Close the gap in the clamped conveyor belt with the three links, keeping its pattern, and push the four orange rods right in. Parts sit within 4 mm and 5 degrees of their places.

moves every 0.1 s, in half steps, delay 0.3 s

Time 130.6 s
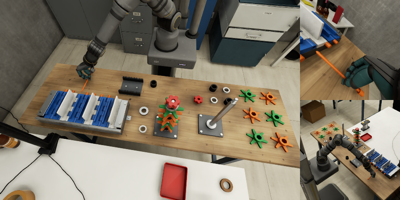C560 R412656377498599488401500517000t513525605i518536597m504539598e494560406

R498504483494502501500
R498502490494502501500
hold
hold
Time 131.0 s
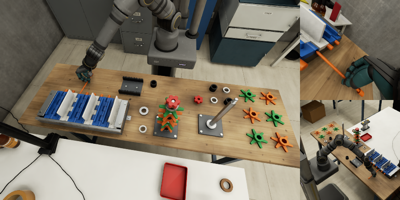C560 R412658373498599487403501523000t513525605i518536597m504539598e493562403

Rt499493500i499498500m500498499
Rt498479499i499496500m500496498
Rt497472498i499495500m500495498
Rt497475497m500499499
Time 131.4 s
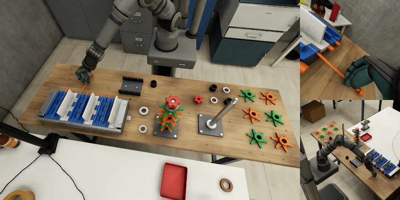C560 R411658372498599485403502524000t513525605i518536597m504539598e493563403

R500500500t498487499i500500499m500501501
Rt499496499i500502499m500502501
Rt500501500i500503500
Rt500502500
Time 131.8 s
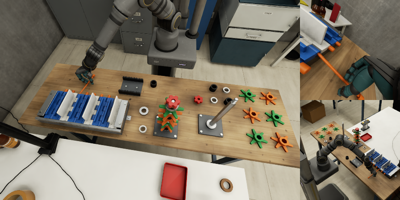C560 R411658372498599485403502524021t510500604i517532598m504535596e493563403

Rt500503500m500501500
hold
Rt500502500
hold
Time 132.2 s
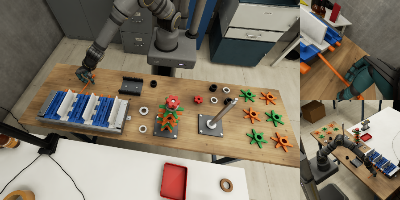C560 R411658372498599485403502524025t509498604i517534597m504537597e493563403

hold
R499492502501498498500t504507501i501518508m499515508
R498484509503496500500t504513501
R501480530508494499500t503514501
R509484552514492499500t501514500
R514490574518490500500t500511500
R518498585520490498500t500510499
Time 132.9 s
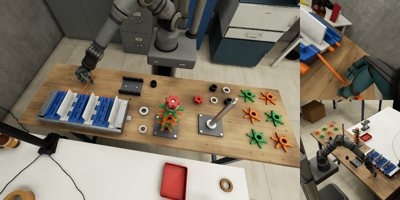C560 R411657372498599485403502523030t512505605i517547604m504548604e493562404

R526506569514492499500t500508500
R533514545510496498500t500504499i500499500e516488508
R536520519t501512497i500493498m500496499e517494496
R533522507t500502500i500499500m500499500e516498490
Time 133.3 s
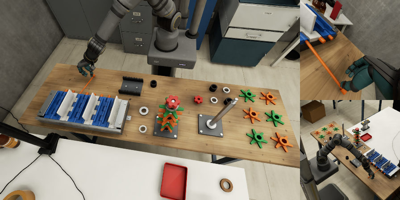C560 R413655384499600495402500517020t513520605i518552605m503552605e495558408

R523516501t501509498i500495499m500497499
Rt500497501i500504501m500503500
hold
Rm500503501
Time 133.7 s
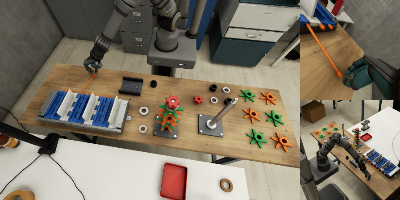C560 R419658390500600499401500515007t513529603i518548604m503550605e499556408

hold
R501500498
R508502496
R514504493502500501500
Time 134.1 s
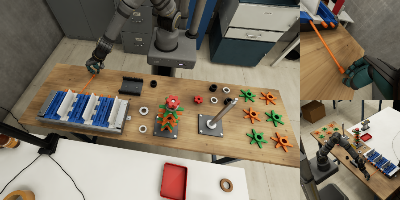C560 R421659390501600499401501516013t513527604i518552605m503553605e499556407

R512502492
R505500491
R501498490
R499498489
R498498490
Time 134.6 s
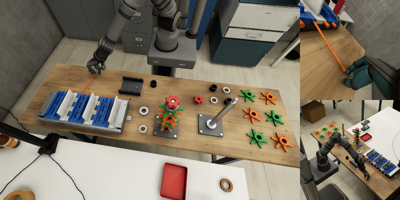C560 R423660389500600500401500515014t513526604i518552605m503553605e501556406

R496496492i501501500
R494488495
R493480496
R490474497
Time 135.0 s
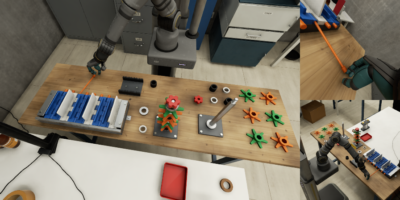C560 R423659388500600500401500516014t513526604i517552605m503553605e501557406

R490470497
R488468495
R488470493
R490480487i501500501
